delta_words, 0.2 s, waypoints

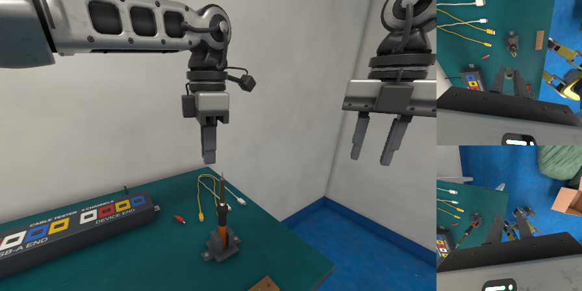R 260 121 286, 0 100 0, 82 0 -57, 30. L -19 139 330, -1 100 0, 25 0 -97, 20. Base. Camera 386, 0 34 94, 100 0 0

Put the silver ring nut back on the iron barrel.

R right 13 up 2 near 2 tipaway 0 L right 24 down 9 ccw 4 close 20
